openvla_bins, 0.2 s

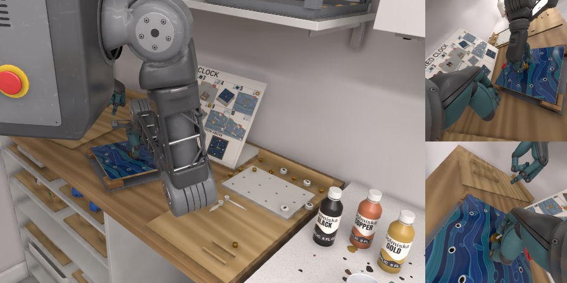R -255 44 1192, -6 89 44, -35 -44 83, 9, tips 17 29 107, 18 63 108, 7 44 64, -10 42 57. L -344 -104 1272, -6 89 45, -99 -11 8, 0, tips 21 -44 80, 17 -48 124, 7 -44 74, -10 -40 66. Base. Camera 1522, 6 -89 -45

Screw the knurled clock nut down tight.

129 128 127 123 197 163 0 128 128 128 128 128 128 128 128 128 128 128 128 128 128 128 128 128 128 0 128 128 128 128 128 128 128 128 128 128 128 128 128 128 128
